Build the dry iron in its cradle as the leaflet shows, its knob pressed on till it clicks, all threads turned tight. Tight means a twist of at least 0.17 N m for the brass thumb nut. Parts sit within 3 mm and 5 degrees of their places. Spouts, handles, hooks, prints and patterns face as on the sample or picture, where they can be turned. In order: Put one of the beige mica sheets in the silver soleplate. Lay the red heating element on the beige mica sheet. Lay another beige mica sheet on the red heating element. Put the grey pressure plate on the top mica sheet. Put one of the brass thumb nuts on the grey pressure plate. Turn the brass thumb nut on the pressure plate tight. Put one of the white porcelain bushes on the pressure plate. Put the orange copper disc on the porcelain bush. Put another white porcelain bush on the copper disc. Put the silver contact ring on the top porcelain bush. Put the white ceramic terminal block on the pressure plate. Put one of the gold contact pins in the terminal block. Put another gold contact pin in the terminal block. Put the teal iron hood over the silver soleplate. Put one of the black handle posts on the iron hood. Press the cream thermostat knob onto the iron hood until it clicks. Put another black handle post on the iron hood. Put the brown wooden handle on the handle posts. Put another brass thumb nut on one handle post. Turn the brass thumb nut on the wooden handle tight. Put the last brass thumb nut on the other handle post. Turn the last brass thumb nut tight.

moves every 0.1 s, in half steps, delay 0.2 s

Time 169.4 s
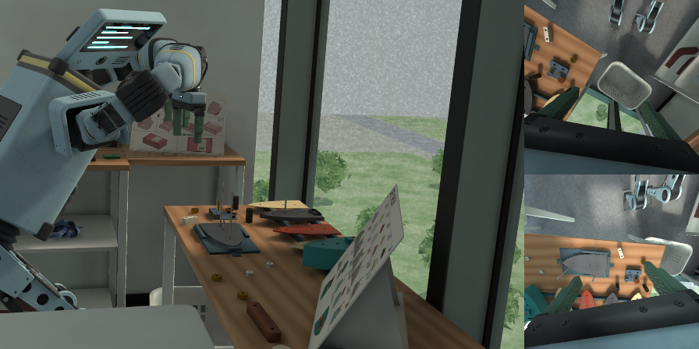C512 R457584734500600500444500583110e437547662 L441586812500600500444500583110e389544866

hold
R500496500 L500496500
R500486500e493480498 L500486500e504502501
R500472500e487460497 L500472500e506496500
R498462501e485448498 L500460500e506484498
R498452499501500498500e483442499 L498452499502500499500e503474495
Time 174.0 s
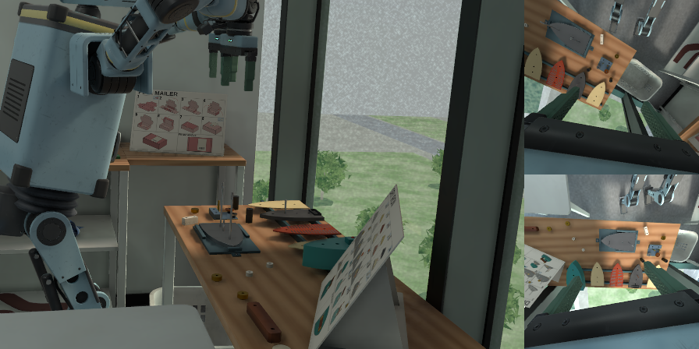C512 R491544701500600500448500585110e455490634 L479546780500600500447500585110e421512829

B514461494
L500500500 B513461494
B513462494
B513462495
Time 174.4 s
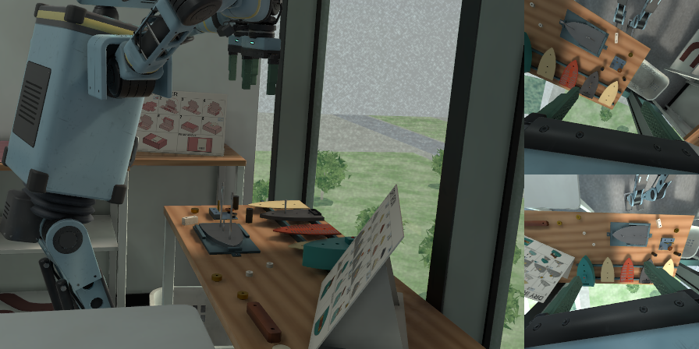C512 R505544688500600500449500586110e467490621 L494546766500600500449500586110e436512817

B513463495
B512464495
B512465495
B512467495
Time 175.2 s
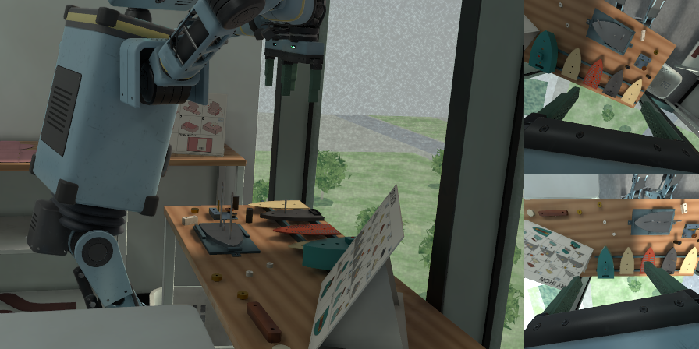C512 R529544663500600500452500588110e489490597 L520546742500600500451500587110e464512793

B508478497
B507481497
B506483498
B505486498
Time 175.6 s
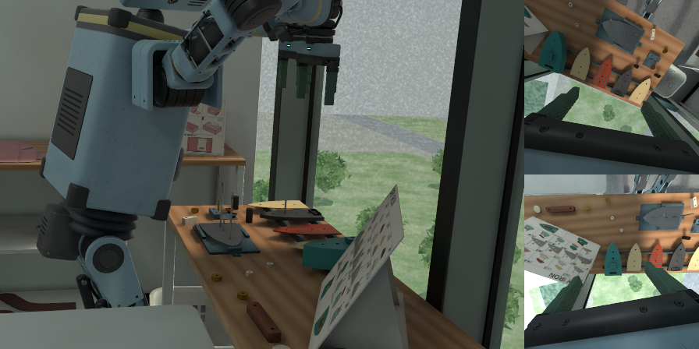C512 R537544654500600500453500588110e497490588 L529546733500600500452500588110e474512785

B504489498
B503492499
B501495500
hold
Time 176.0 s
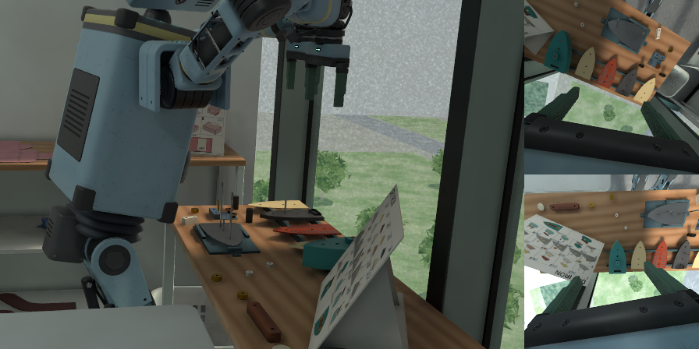C512 R541544649500600500453500588110e501490583 L533546728500600500453500588110e480512780

hold
hold
hold
hold
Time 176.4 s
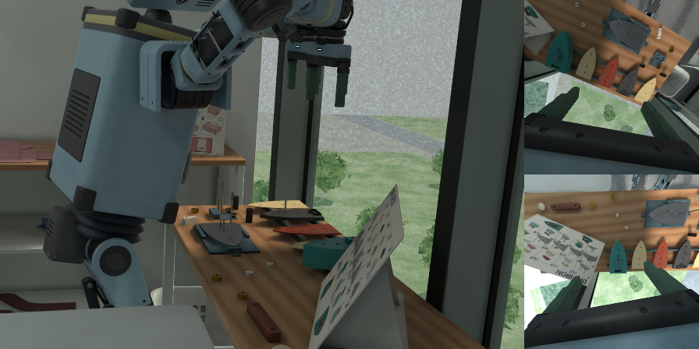C512 R541544649500600500453500588110e502490582 L533546728500600500453500588110e480512779

hold
hold
hold
R504530491509484495500 L503520518479496506500e491514534
R510558483516466491500 L507538533458492512500e483538565
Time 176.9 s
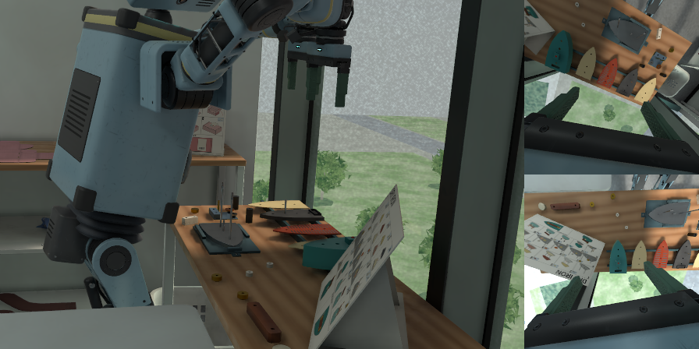C512 R541544649500600500453500588110e502490582 L534546728500600500453500588110e480512779

R507564490518462489500 L508544537454490513500
R504556499516464489500 L505540534459490509500
R500550500514466490500 L502536531462490506500
R499544502512470490500e509606474 L502534529466490505500
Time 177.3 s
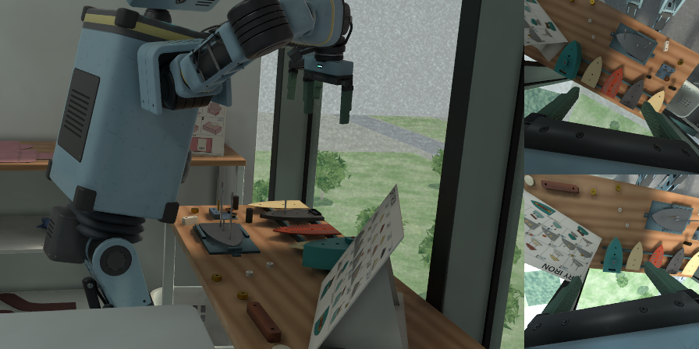C512 R542554647504599510437495577110e503505573 L535553733494597476448517584110e478520790

R496536509510474491500e496552487 L501528525470492504500
R497528511508476492500e478492489 L500526521474492503500
R496526509508478492500e471468492 L498524521476492503500
R495530512508478492500 L498528523476492503500
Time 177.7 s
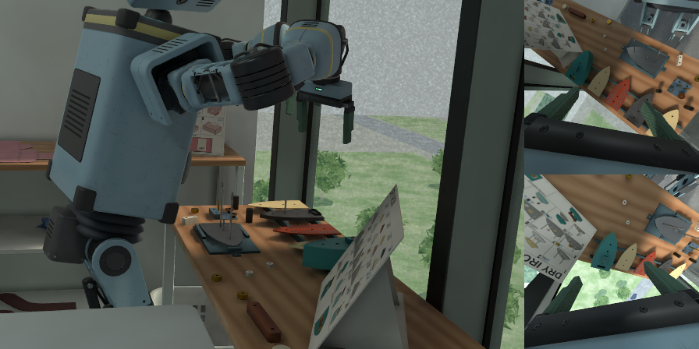C512 R542563648508597522420493559110e505525568 L535560739492587452441535573110e473532800

R494538523513466488500 L496538530463486502500e461576538
R492548538518452482500 L494554543449478502500e437604551
R489550551517446479500 L489562551444472501500
R488548560516442475500 L485556550444468499500
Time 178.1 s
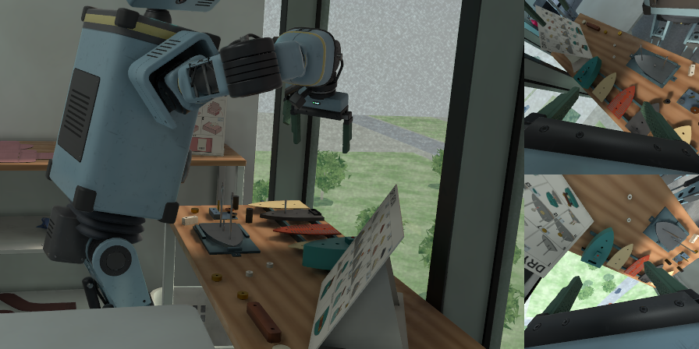C512 R541570651510595531409496541110e500520566 L535566745496574433435549558110e467544808

R489544563514442475500 L483548542445464497500
R489544565510442476500 L482544538449460496500
R492544569508442477500 L485536535453456495500
R495546572504440478500 L487528535455454496500
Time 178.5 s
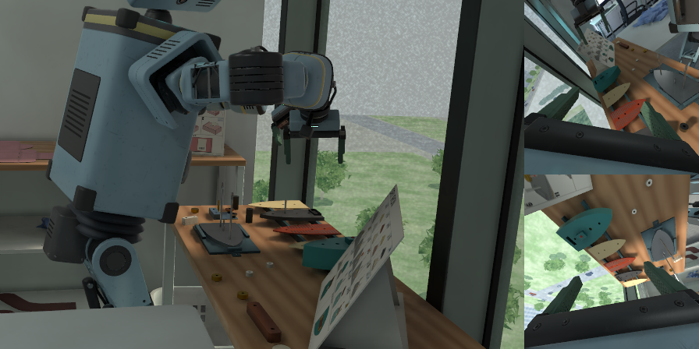C512 R538581664509588546401510499110e504527567 L531579755516540410427566516110e448567817

R497550571498440480500 L492520531456452498500
R499556571495440481493 L497514528459448501500
R500560566491440482500 L502512529462446505500
R500564558487442483500 L506512529465446510500
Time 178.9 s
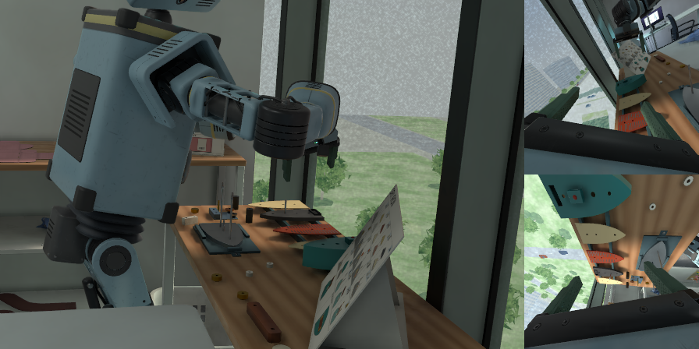C512 R537591679500586551414527457110e517551577 L528586762548508413431565468110e425584818

R501566549483442484500 L511520532469446515500
R504568545481440483500 L516526535472444520500
R512568534479442483500 L519534536474446526500
R517568524477444484500 L519544538478448531500
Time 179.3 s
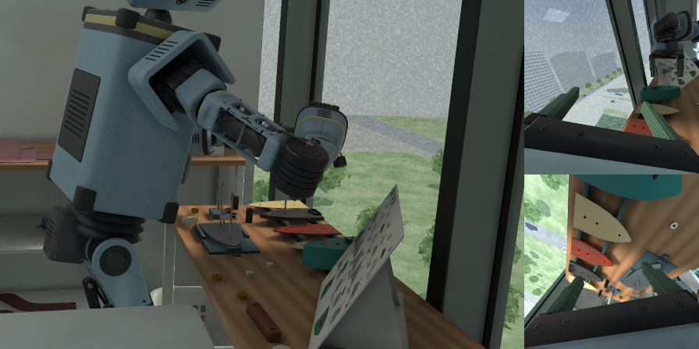C512 R537605693490591541446530421103e527571596 L530589769580493440450547428110e410593814

R529566515477444484500 L516554541481450536500e520444542
R540566508476444482500 L512564542483452542493e533448536
R552564500475446478500 L508576542487456549500e542456525
R561562495475450478500 L503580541490458553500e550464517
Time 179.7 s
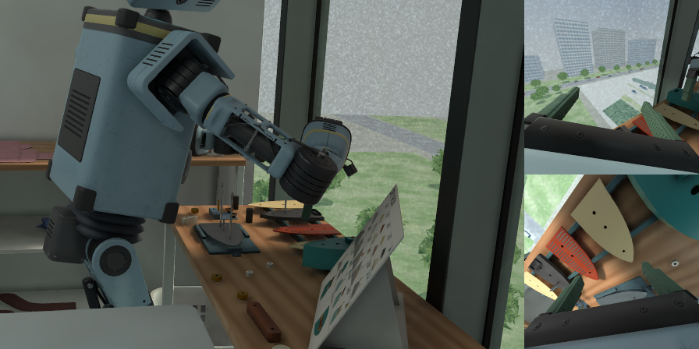C512 R541620699488597520489519402103e533577612 L533598777597506476475525406110e409586819

R549552497483466484500 L500576537492462554500e555468510
R524544497493484491500 L496578537493468558500e557474505
R508526500 L491570536492470560500
L488564532492472560500
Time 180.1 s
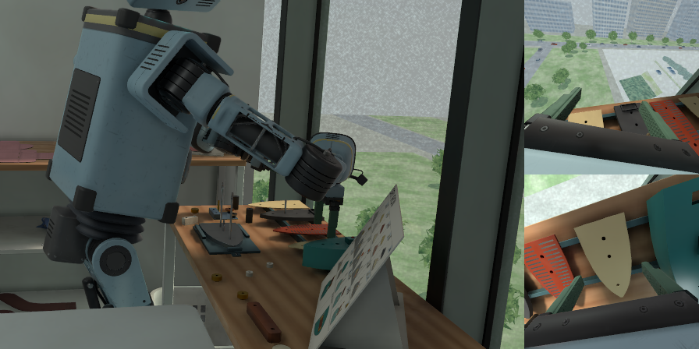C512 R552634698498600500525501403103e536578623 L534615786591542504499512401103e419578823

R500500500500500500500 L488550530490476561500
L485542529488478561500
L482532524484480561500
L482524516480484562500
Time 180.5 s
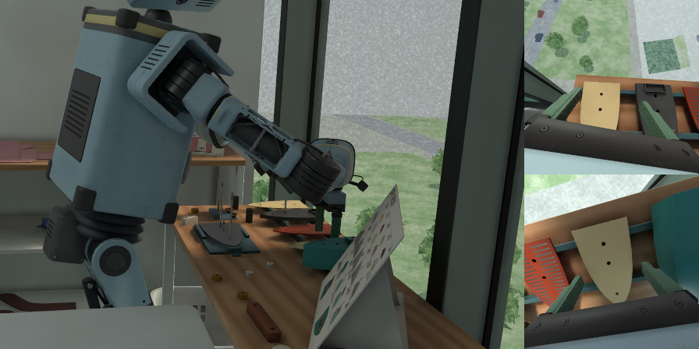C512 R553637698500600500528500404103e536579623 L531628794561577517516510402103e433573822

L481514507475486559500
L481510499472488556500
L486516494480494539500
L492524494490498517500
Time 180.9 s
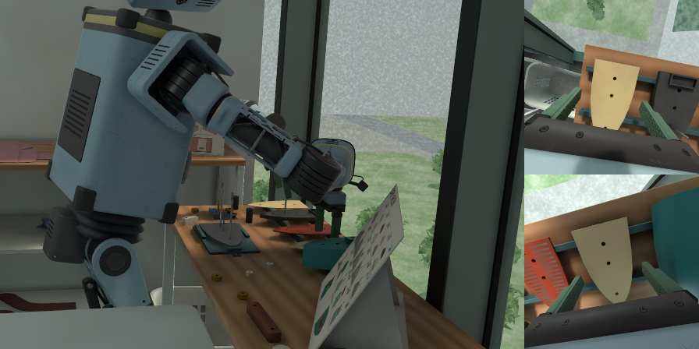C512 R553637698500600500528500404103e536579623 L527634798518598510525505403103e446568818

L496522499497498505500
hold
L500502500500500500500
L500500500
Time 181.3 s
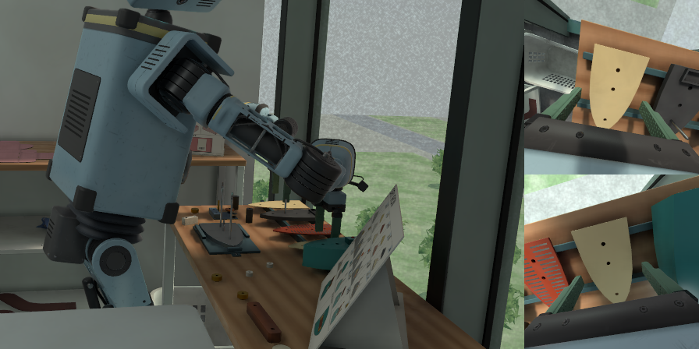C512 R553637698500600500528500404103e536579623 L525638797499600500528501404103e452569814

R500502500
R499512502
R497526503
R497528503
R499524502
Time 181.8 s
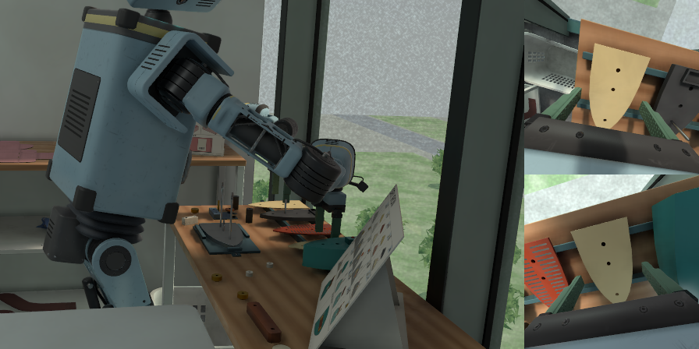C512 R553638698500600500528500404103e535579623 L525638797499600500528501404103e452569814

R500514500
hold
hold
R500500500500500500478
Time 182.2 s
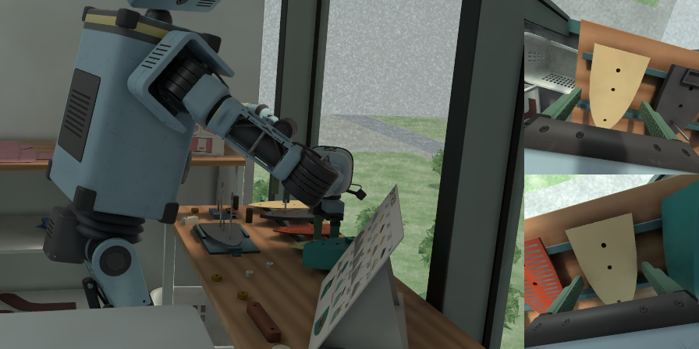C512 R553643699500600500528500404103e534581624 L525638797499600500528501404103e452569814

hold
hold
hold
hold
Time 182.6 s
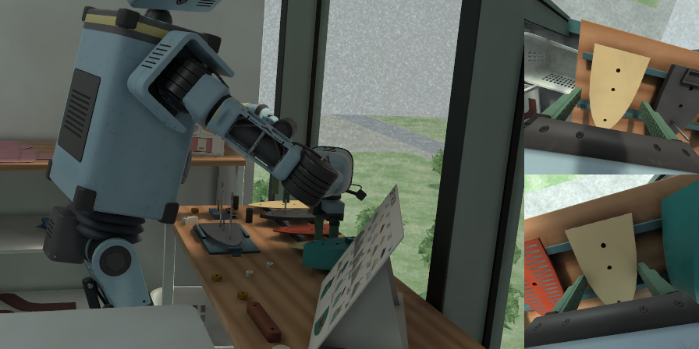C512 R553643699500600500528500404089e534581624 L525638797499600500528501404103e452569814

R500500500500500500491
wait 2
R498472501500494500500
R492440502500486500500
R473422508500472500500
R450420514500458500500
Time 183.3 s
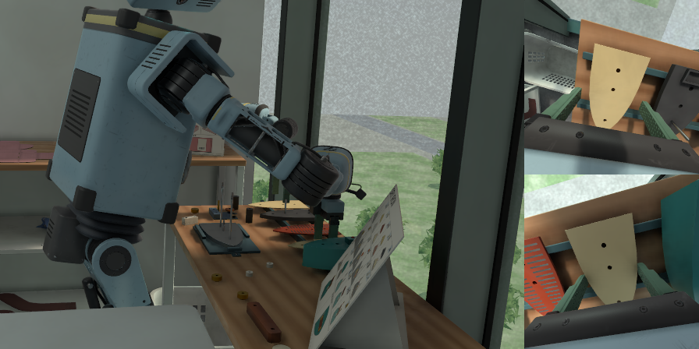C512 R552641699500600500529500404088e535580624 L525638797499600500528501404103e452569814

R432426517500450500500
R422434520498448501500
R417442521498448501500
R413448524501448502500e518474534
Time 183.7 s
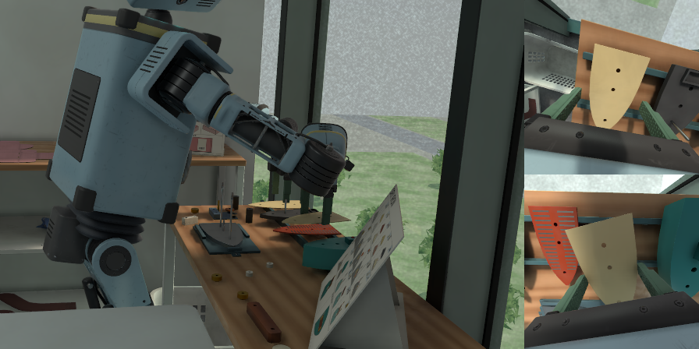C512 R543624701500600501555500417088e538575624 L525638797499600500528501404103e452569814

R409454524501448502500e522462542
R407458524500448500500e523454554
R405464525498446501500e518460564
R406470527499446502500e512460573
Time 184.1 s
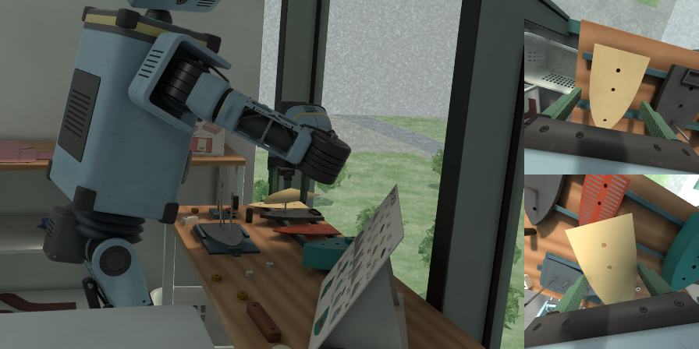C512 R524612706500600500583500445088e542569632 L525638797499600500528501404103e452569814

R403476525501442502500e506470579
R403482525500440500500e500470587
R411496525500440500500e495472585
R423512522500442500500e487486572
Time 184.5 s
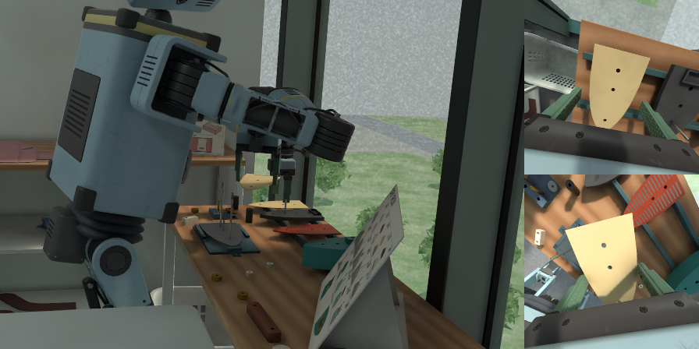C512 R503605712500600500599500485088e545561647 L525638797499600500528501404103e452569814

R453528511499458502500
R483532505501478502500
R498522501
R500508500500498500500
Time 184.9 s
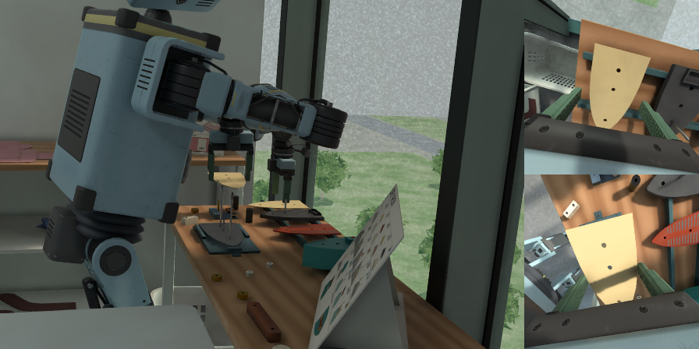C512 R487607716501600500597500525088e543558662 L525638797499600500528501404103e452569813

hold
hold
hold
R500502500
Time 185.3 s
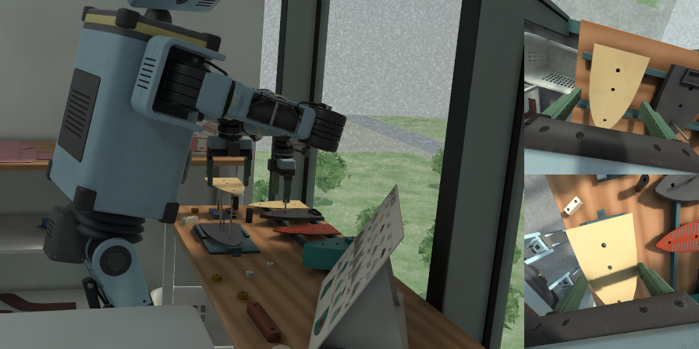C512 R486610716500600500596500529088e542560662 L525638797499600500528501404103e452569813

R500504500
R498508501
R498510501
R500500500
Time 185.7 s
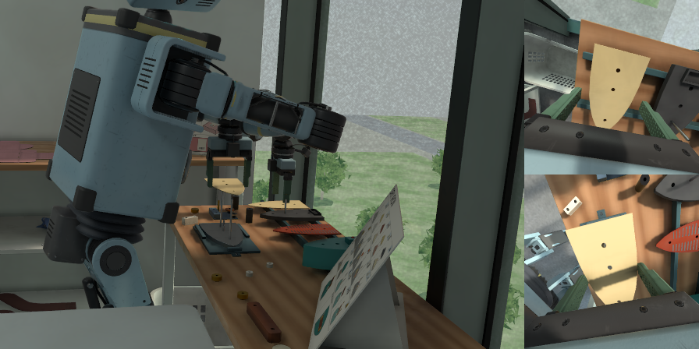C512 R486611716500600500596500529088e542560662 L525638797499600500528501404103e452569813

hold
hold
hold
hold
hold
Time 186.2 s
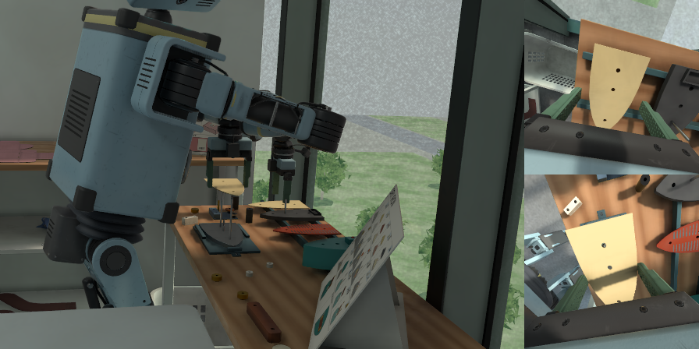C512 R486611716500600500596500529088e542560662 L525638797499600500528501404103e452569813

R500496500
R500492500
hold
hold
hold
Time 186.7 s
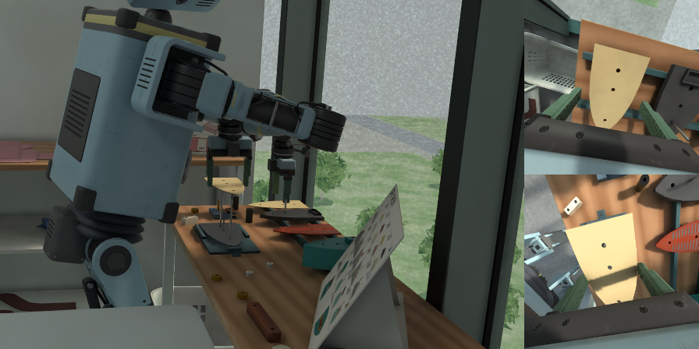C512 R486610716500600500596500529088e542560662 L525638797499600500528501404103e452569813

hold
R500502500
R498506501
R500508500
R500510500
R500500500
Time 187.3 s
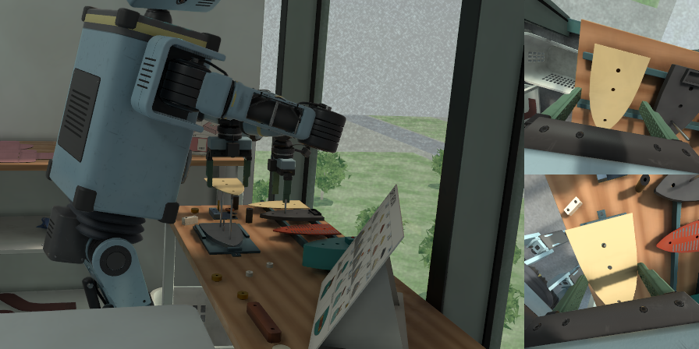C512 R486611716500600500596500529088e542560662 L525638797499600500528501404103e452569813

hold
hold
hold
hold
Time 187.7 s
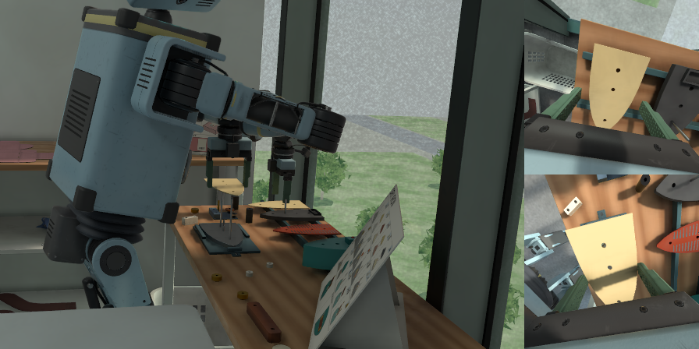C512 R486611716500600500596500529088e542560662 L525638797499600500528501404103e452569813

hold
R500496500
R500492500
hold
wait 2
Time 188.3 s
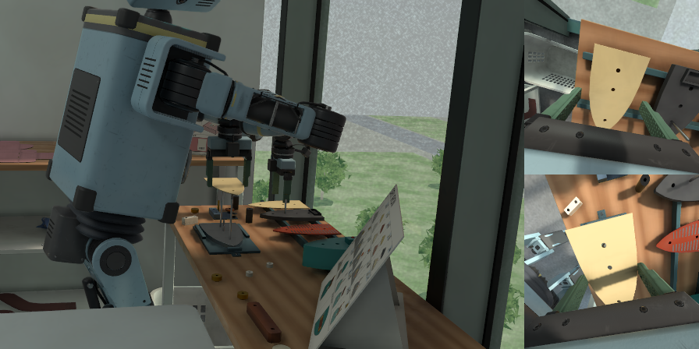C512 R486610716500600500596500529088e542560663 L525638797499600500528501404103e452569813

hold
R501502498
R501506498
R501510498
R502510499
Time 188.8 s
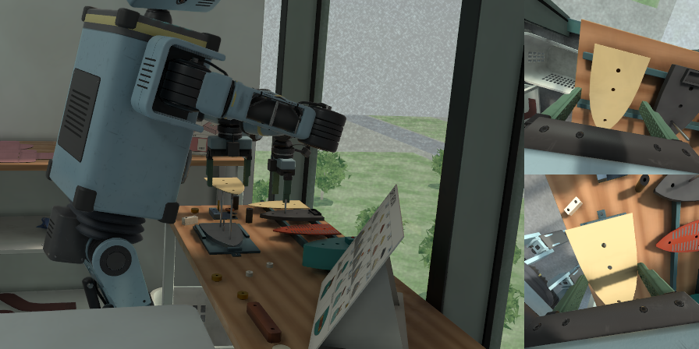C512 R486610716500600500596500529088e542560662 L525638797499600500528501404103e452569813

R500500500
hold
hold
hold
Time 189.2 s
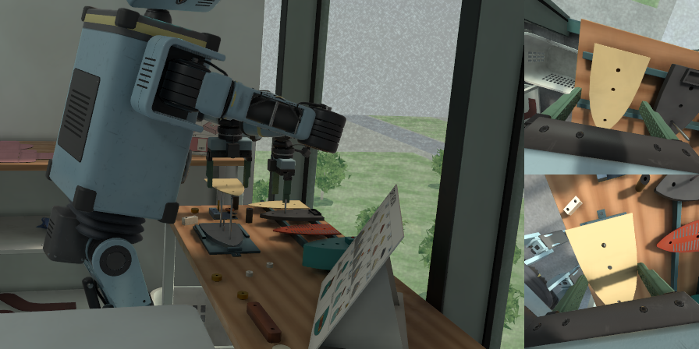C512 R486611716500600500596500529088e542560662 L525638797499600500528501404103e452569813

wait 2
R500496500
R500492500
hold
R500498500
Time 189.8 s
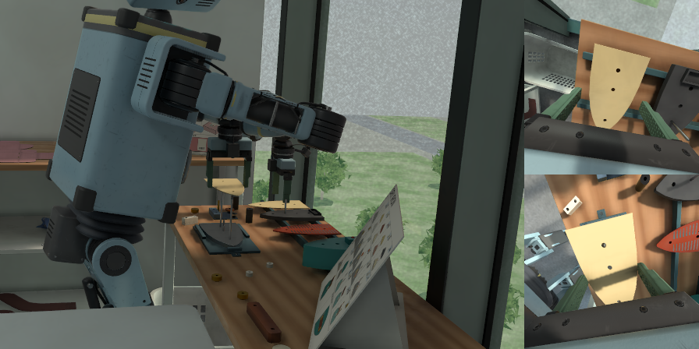C512 R486611716500600500596500529088e542560662 L525638797499600500528501404103e452569813

hold
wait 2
R502502501
R502506501
R500510500
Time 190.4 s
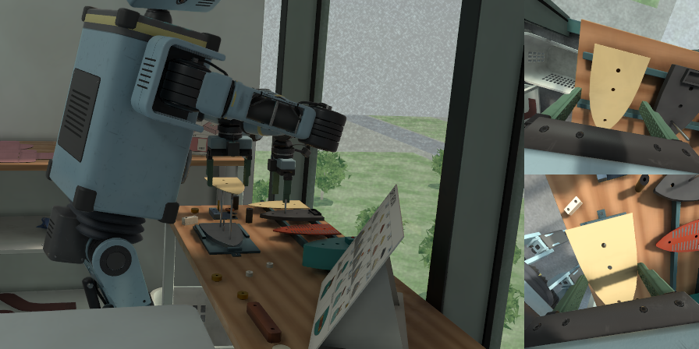C512 R486610716500600500596500529088e542560662 L525638797499600500528501404103e452569813

R500510500
R500500500
hold
hold
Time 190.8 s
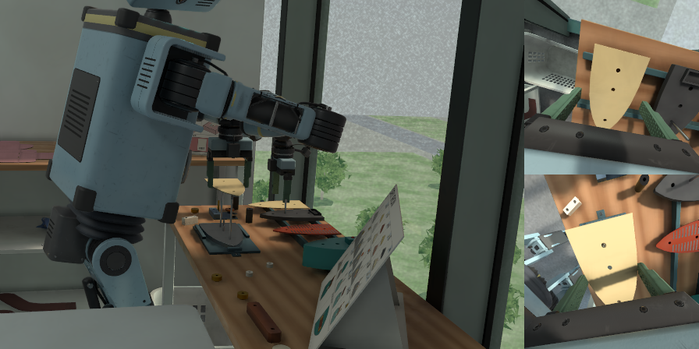C512 R487611716500600500596500529088e542560662 L525638797499600500528501404103e452569813

hold
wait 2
R499496498
R499492498
hold
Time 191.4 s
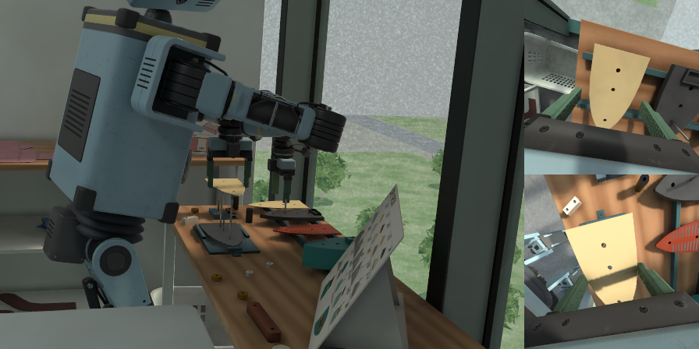C512 R487611716500600500596500529088e542560662 L525638797499600500528501404103e452569813

hold
hold
R499500502
R496502501
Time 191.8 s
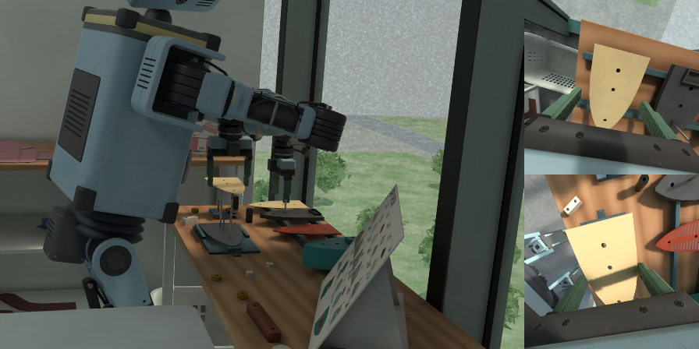C512 R487610716500600500596500529088e542559662 L525638797499600500528501404103e452569813

R496506499
R498510499
R500510500
R500500500
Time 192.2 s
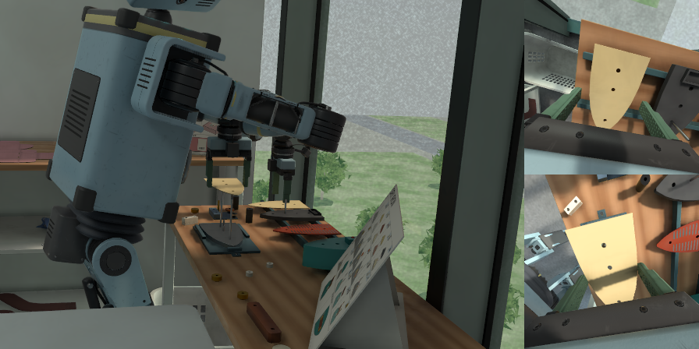C512 R486611716500600500596500529088e542560662 L525638797499600500528501404103e452569813

hold
hold
hold
hold
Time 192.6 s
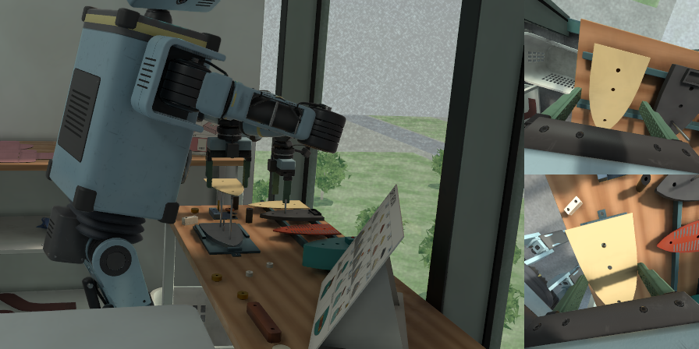C512 R486611716500600500596500529088e542560662 L525638797499600500528501404103e452569813

hold
R500498500
R500496500
R502496499500502500500
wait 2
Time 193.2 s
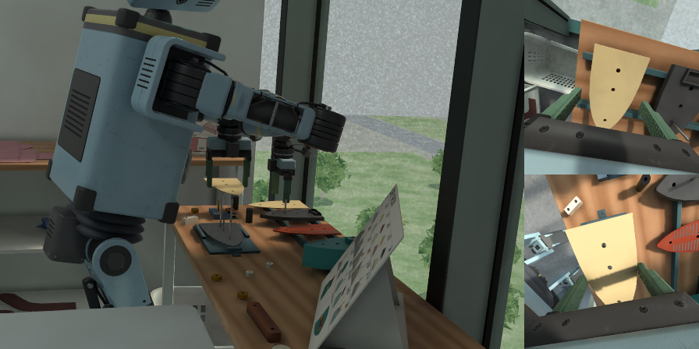C512 R486611716500600500596500529088e542560662 L525638797499600500528501404103e452569813

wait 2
R500502500
R500504500
R500508500
R500510500
R500500500
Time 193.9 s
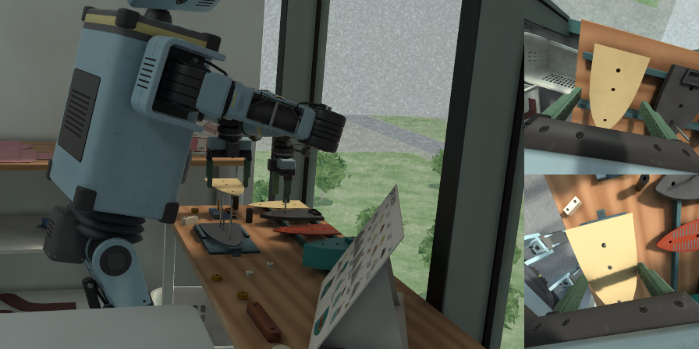C512 R486611716500600500596500528088e542560662 L525638797499600500528501404103e452569813

hold
hold
hold
hold
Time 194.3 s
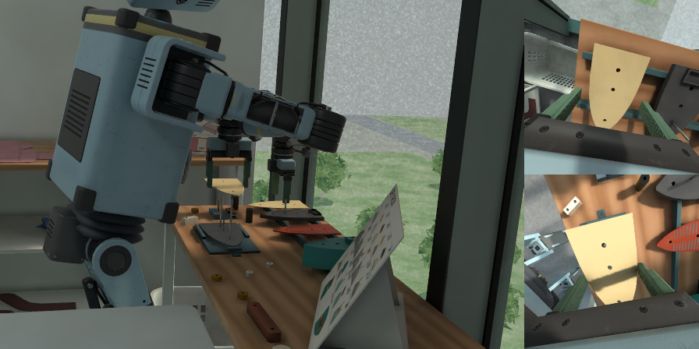C512 R486611716500600500596500528088e542560662 L525638797499600500528501404103e452569813

hold
R499500498
hold
R499500498
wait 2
R500500500
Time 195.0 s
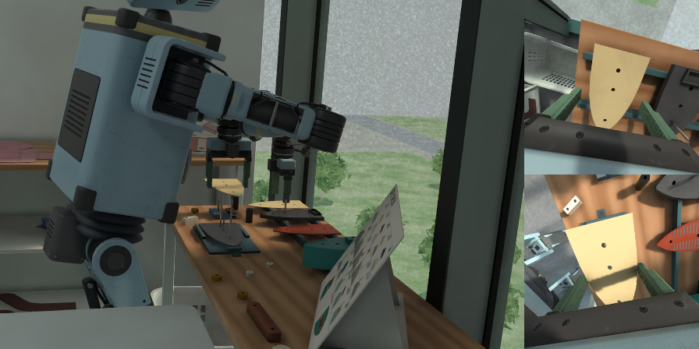C512 R486611715500600500596500528088e542560662 L525638797499600500528501404103e452569813

R500504500
R500508500
R500506500
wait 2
R500522500
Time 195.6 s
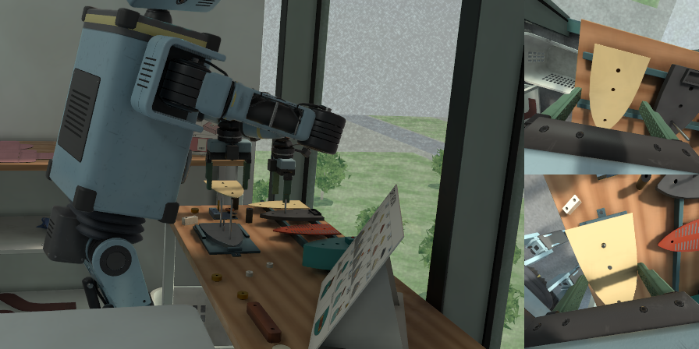C512 R486612715500600500596500528088e542561662 L525638797499600500528501404103e452569813

R500544500
R500558500
R501564502502500499500
R500566500
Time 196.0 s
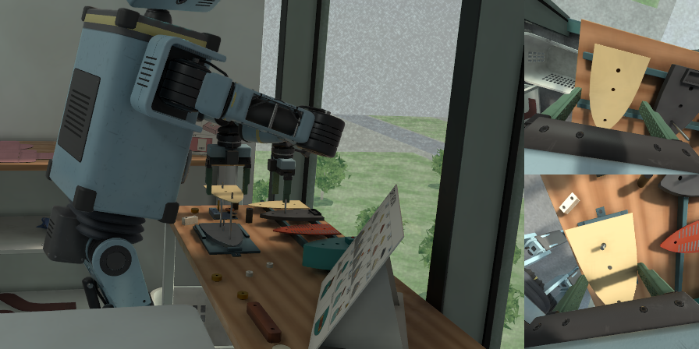C512 R486617715500600500596500528088e541563661 L525638797499600500528501404103e452569813

R502566499
R500564500
R501562502
R501546502
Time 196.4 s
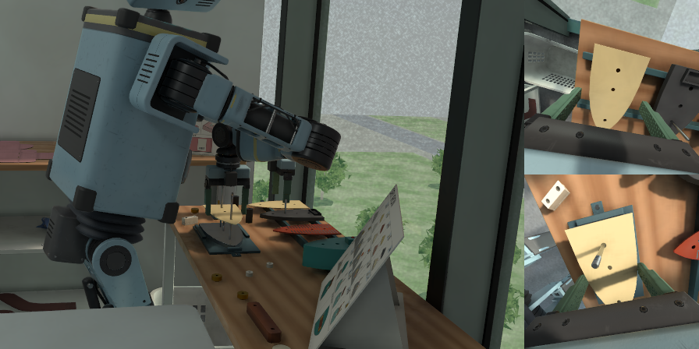C512 R486632716500600500596500528088e539570659 L525638797499600500528501404103e452569813

R500528500
R500512500
R500504500500500500510
hold
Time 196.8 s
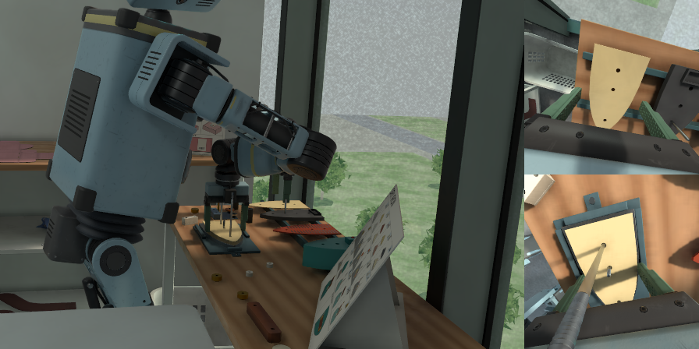C512 R486642716500600500596499528088e537575658 L525638797499600500528501404103e452569813

hold
hold
hold
hold
R500474500
